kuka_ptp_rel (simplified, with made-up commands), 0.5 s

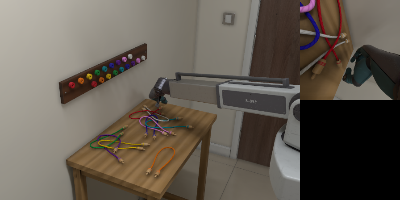R joints 28 76 272 -44 -38 -4, 757 -493 44, -24 -67 -71, 96 -26 -8, 7, tips 18 29 104, 18 66 104, 6 36 86, -8 31 78, -18 32 70. Torso joints 703. Base. Camera 163 992 784, 37 -83 -42, -91 -41 1

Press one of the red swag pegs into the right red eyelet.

PTP_REL {A1 -0.36, A2 -2.93, A3 11.8, A4 -4.55, A5 0.92, A6 5.44}
GRIP(8.8)
